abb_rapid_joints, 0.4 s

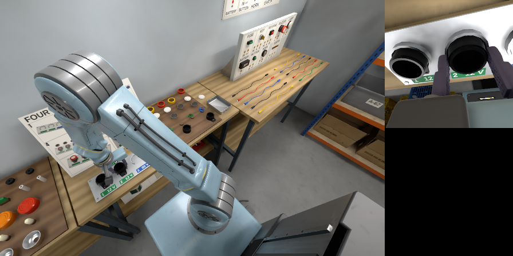R joints -31 35 -2 120 -4 30 18, 435 214 839, -1 0 -100, 1 -100 0, 46. Torso joints 484. Base. Camera -1 135 1467, 49 -41 -77, -65 -76 0
MoveAbsJ [-31.1,34.6,-2.0,120.4,-3.9,29.7,17.7], vmax, fine, tool0;
g_MoveTo 45.7;
Set_torso [483.9];
Set_base [0.0,0.0,0.0];

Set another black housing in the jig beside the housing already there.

MoveAbsJ [-31.1,34.9,-2.0,120.5,-3.7,29.2,17.8], vmax, fine, tool0;
g_MoveTo 39.8;
